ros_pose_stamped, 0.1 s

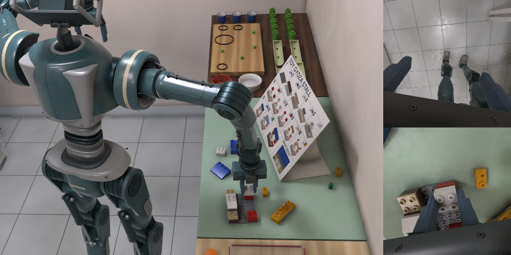R 113 -543 46, 1 1 -100, 40 -92 0, 30. L 428 213 353, 0 0 -100, 0 -100 0, 110. Base. Camera -917 -827 1257, 69 32 -65, 38 -92 -6
right_pose: {position: {x: 0.1126, y: -0.5428, z: 0.0461}, orientation: {x: -0.979, y: -0.206, z: -0.005, w: 0.002}}
right_gripper: {position: 0.0304}
left_pose: {position: {x: 0.4283, y: 0.2133, z: 0.3532}, orientation: {x: 1.000, y: 0.000, z: 0.000, w: 0.001}}
left_gripper: {position: 0.1100}
base: {forward: 0.0000, left: 0.0000, turn_left: 0.000}

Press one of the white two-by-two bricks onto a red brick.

right_pose: {position: {x: 0.1126, y: -0.5428, z: 0.0420}, orientation: {x: -0.979, y: -0.206, z: -0.005, w: 0.002}}
right_gripper: {position: 0.0000}
left_pose: {position: {x: 0.4286, y: 0.2133, z: 0.3532}, orientation: {x: 1.000, y: 0.000, z: 0.000, w: 0.001}}
